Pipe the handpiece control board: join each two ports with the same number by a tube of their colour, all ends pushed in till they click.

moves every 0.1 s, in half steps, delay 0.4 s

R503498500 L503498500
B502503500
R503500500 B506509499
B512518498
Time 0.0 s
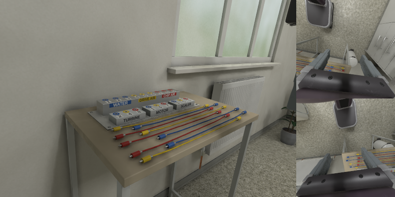C517 R645495404501600500427500432094e682380394 L550513305500600500426500433094e587397313

B517528497
B523537496
B527544495
B531549494
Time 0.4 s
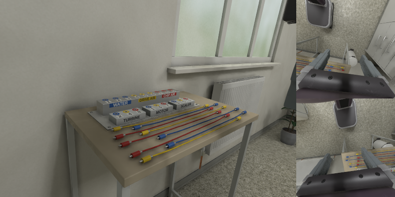C517 R644495404500600500426500432094e680380394 L548512305499600500426499433094e585397312

B533553494
B535555494
B536556494
B535555494
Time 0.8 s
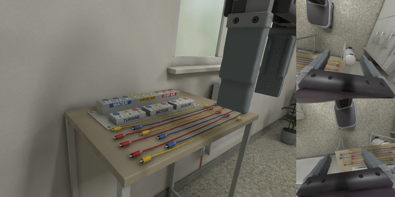C517 R624496401500600500426500433094e664380391 L527513303500600500425500434094e567397310

B533553494
B531549494
B528544495
B523537496
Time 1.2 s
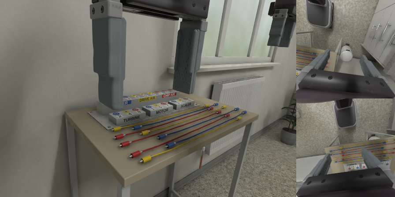C517 R593496397501600500424501435094e630380386 L495513301500600500424500435094e532397307

B518529497
B512520498
B506510499
hold
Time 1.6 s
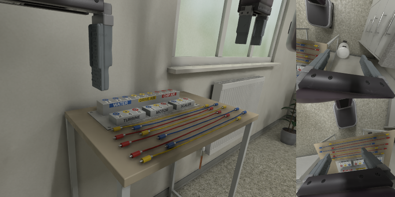C517 R573496394501600500423501436094e613380383 L473513300500600500423500436094e513396306

hold
hold
hold
hold
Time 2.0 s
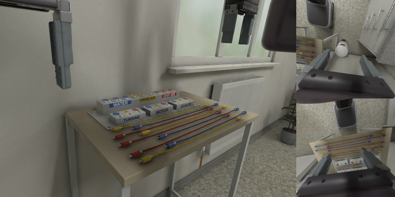C517 R565496393501600500423501436094e602380381 L464513299500600500422500437094e503396305

hold
hold
hold
hold
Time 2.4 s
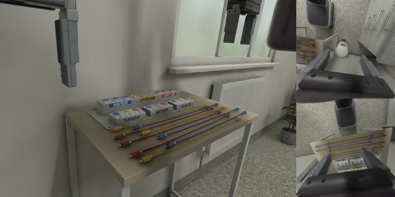C517 R566496393501600500423500436094e602380382 L466513299500600500422500437094e502397305

hold
E493505
E475517
E457529
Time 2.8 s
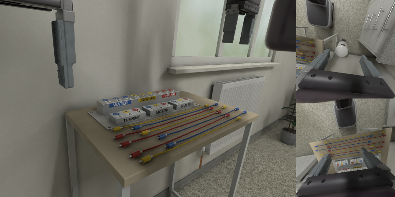C517 R566496393501600500423500436094e602380381 L465513299500600500422500437094e502397305

E454532
E467522
hold
hold
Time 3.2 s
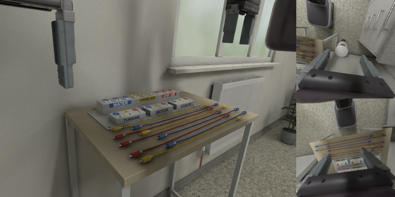C517 R566496393501600500423501436094e602380381 L465513299500600500422500437094e502397305

hold
hold
hold
hold
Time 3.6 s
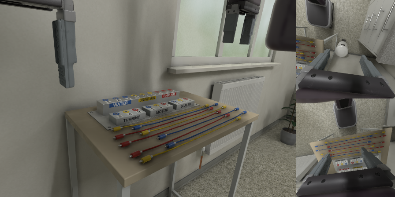C517 R566496393501600500423500436094e602380381 L465513299500600500422500437094e502397305

R503500505499504502460 L503498505502496501460
R504500511497512503460 L504500514503492503460
R506502521497520507460 L507500523506486502460
R507506529496526512464 L509500533507482503464
R508508535496532512500 L511502540507478503500
R508508538496534512500 L510504544509474505500
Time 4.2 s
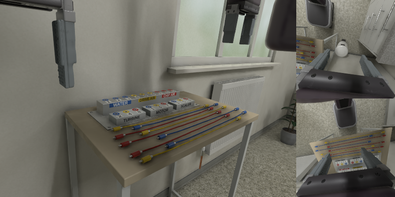C517 R566496394500600500422500437079e602380382 L465513300500600500423500436082e502397305

R509512540496536512500 L509506546509472505500
R509514540498536512500 L511510550507474503500
R510518544501536508500 L511512553507472503500
R511520547504536508500 L513512557507470503500
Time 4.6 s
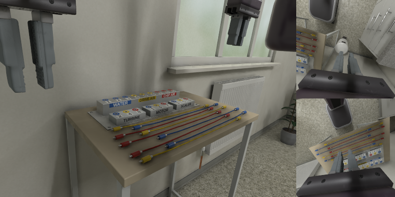C517 R567497400492600496411491456018e604381386 L467514308496600505434502425018e503396308

R510526552505536507500 L514514563506470502500
R512530556508536506500 L514518568506470502500
R511534560512534502500 L516524575503470503500
R511538563513534497500 L517526578502468504500
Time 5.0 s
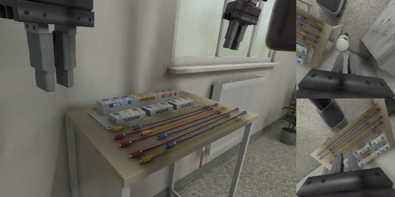C517 R568501409484599498403484482018e604383391 L468516319492599510452505413018e503397314

R511544566515534494500 L517528584499468504500
R511548568516532493500 L518530586498470506500
R510552570517532488500 L516534588495470509500
R510554570515532484500 L516536588495470509500
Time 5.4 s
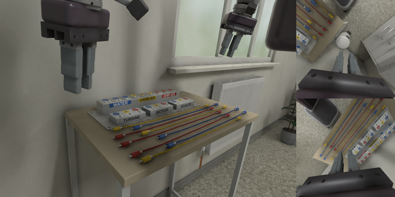C517 R570508422482598509402481507018e600389400 L471521334488599510473506404018e503400325

R513558567515530481500 L519536588497470510500
R512558564514530483500 L518536586497470513500
R512556561511530483500 L517538584499468514500
R511556560510532485500 L518538579501466514500
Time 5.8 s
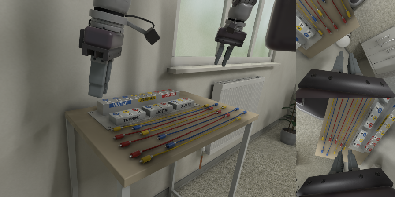C517 R571517435491597521405485527018e590394411 L474528350482598504493503400018e502404339

R507556555506532487500 L516538575501466514500
R505554548503530490500 L514536565503466513500
R504550537501528493500 L512534548504466508500
R501548524498524493500 L510532532504464508500
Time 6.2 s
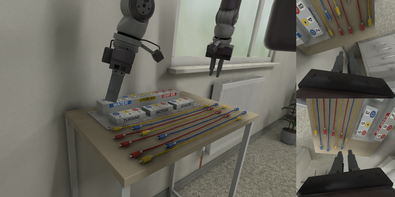C517 R574532451512595530414495550018e579412423 L479538370473596495520500402018e507416364

R498542512495520496500 L507528516503466505500
R500536503494518498500 L505524507502470504500
R503526500496512499500 L503518500502476501500
R501516498498508499500 L501510498502484501500
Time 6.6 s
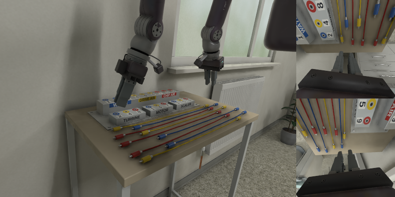C517 R575542460525593527425501567018e577423428 L481545382468594488542503409018e511424373

L503504497
R500500497500500500500
L501498498500500500500
R501498498
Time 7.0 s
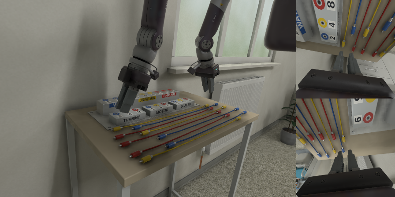C517 R575551462531593519435506576018e576432431 L482551385469593482562506422018e512431377

hold
hold
hold
hold
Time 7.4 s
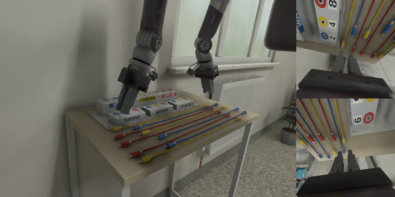C517 R575552462531593519436506577018e575434431 L482551385469593481564506424018e512432378

hold
R503496497 L501498496
hold
L503498497
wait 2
R501504496503500493500 L498502499497500507500
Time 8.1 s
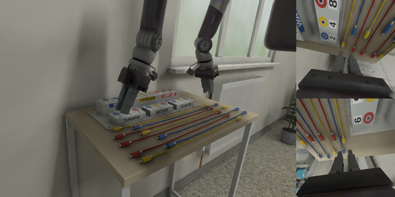C517 R575552462531593519436506577018e576434431 L482551385469593481564506424018e512432378

R501510496509500486500 L496508499493500515500
R499516494513500477500 L494514501487500523500
R496520492518500471500 L490518502482500529500
R496524492520500470500 L490522502481500533500
R496524492520500470500 L492520504482500532500
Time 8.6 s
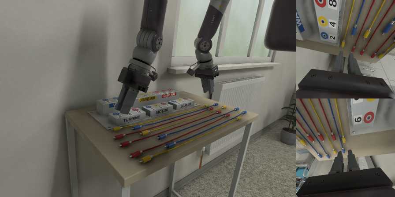C517 R576552462535592520437507577018e573436430 L482552385466592479564507424018e514434379

R498520493516500474500 L493516502486502527500
R498512493509500482500 L497510500489502520500
R499504494505500491500 L500504500
R501500498
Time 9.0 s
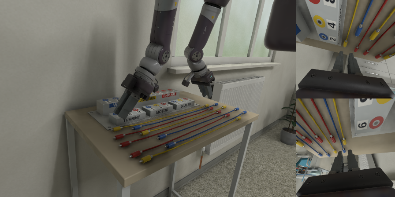C517 R575556461550581530438510578018e567446425 L480556385450581469563509423018e519443384

hold
L500500497
hold
hold
